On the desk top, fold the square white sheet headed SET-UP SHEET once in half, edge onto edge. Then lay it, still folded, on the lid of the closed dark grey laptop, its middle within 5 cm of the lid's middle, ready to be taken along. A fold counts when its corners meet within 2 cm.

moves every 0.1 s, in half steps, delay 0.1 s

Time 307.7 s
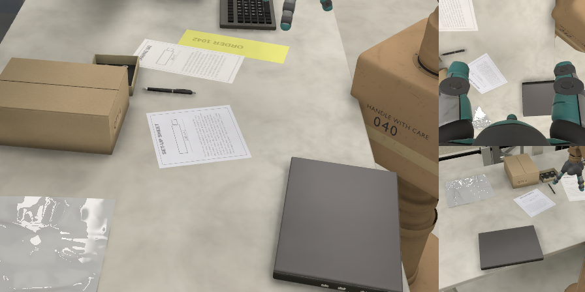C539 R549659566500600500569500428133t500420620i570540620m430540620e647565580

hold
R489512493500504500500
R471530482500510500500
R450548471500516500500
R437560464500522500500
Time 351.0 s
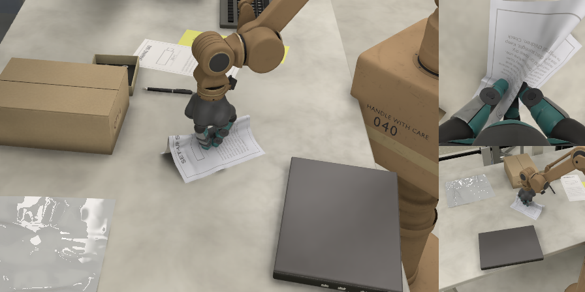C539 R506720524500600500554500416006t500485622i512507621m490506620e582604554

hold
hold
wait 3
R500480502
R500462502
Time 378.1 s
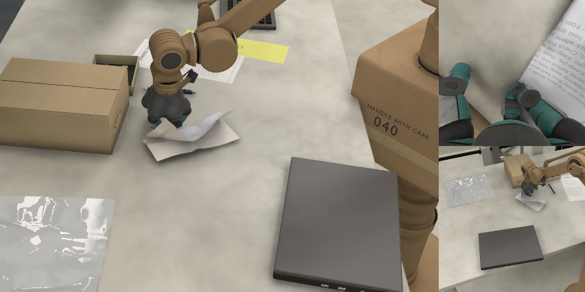C539 R480726540496600509544510411044t500423620i508505619m491505620e570620559

Ri502501501m499501501
R500508502m499500500
Rm501500500
Rm501499499
Ri499500500m504498498
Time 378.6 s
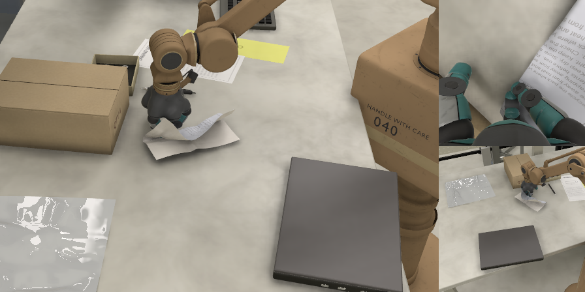C539 R480726540496600509544510411044t500423620i509505619m491505619e570620559

Ri496498498m506496496
Ri494496496
Ri493496495m501499499
Ri495497497m499501501
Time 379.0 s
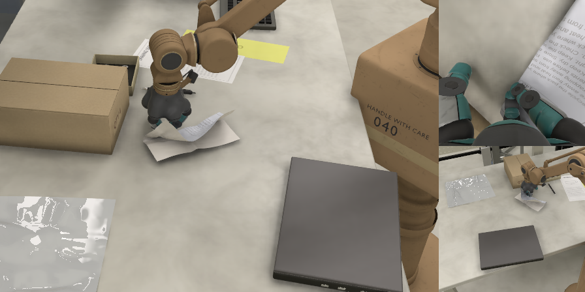C539 R480726540496600509544510411042t500423620i508504619m493504619e570620559

Ri501500500m498501501
Ri502501501m498501501
Ri502501501m497501501
hold
hold
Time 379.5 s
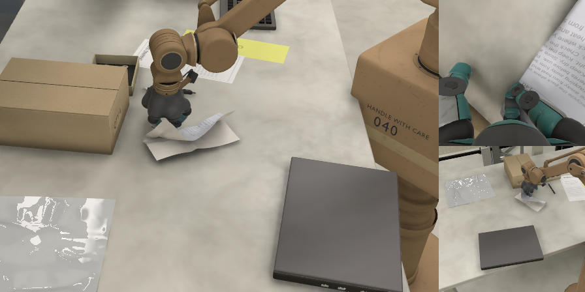C539 R480726540496600509544510411043t500423620i508505619m492505619e570620559

hold
R498484500
R496464498
R485464489
R475478480
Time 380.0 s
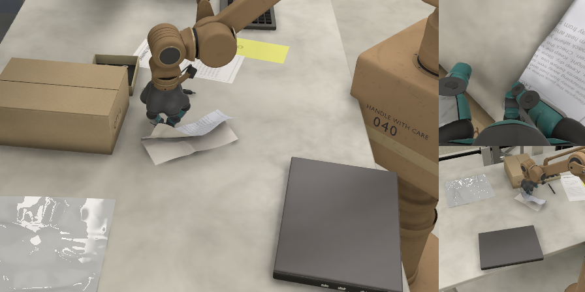C539 R479722540496599509544510411044t500423620i509505619m491505619e571618559

R477492483
R489498493
hold
hold
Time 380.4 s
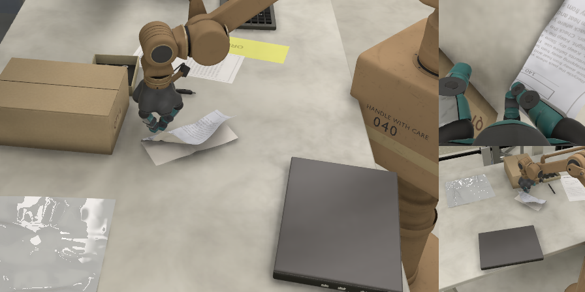C539 R476720537496599509544510411044t500423620i509505620m491505619e570621558

hold
hold
hold
hold
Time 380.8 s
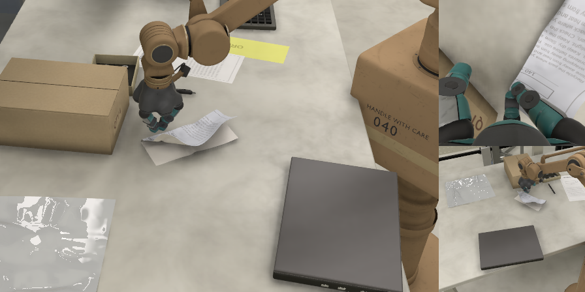C539 R476720537496599509544510411044t500423620i509505620m491505619e570621558

hold
hold
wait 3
R487510493
R477520487
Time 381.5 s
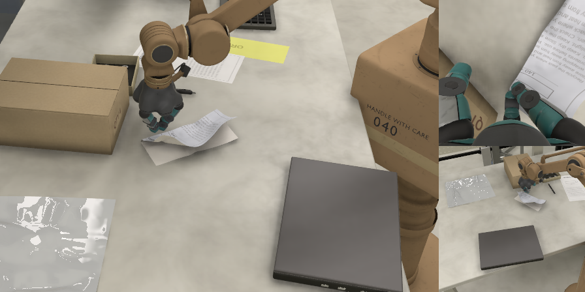C539 R475721537496599509544510411044t500423620i509505620m491505620e570622558

R479524491
R490522501
R498520506
R498518506
